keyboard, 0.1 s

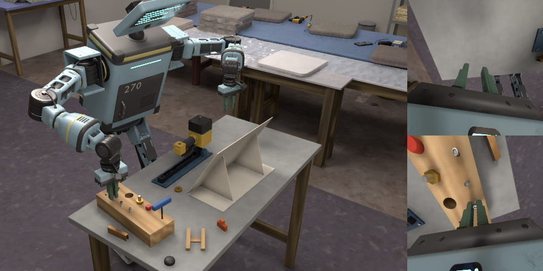R -317 959 1272, -1 100 0, -75 0 -67, 9. L 142 897 1927, 1 100 0, -82 0 -58, 29. Base. Camera 1042, 1 48 88, 100 -2 0

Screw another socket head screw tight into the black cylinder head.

R> r6 x3
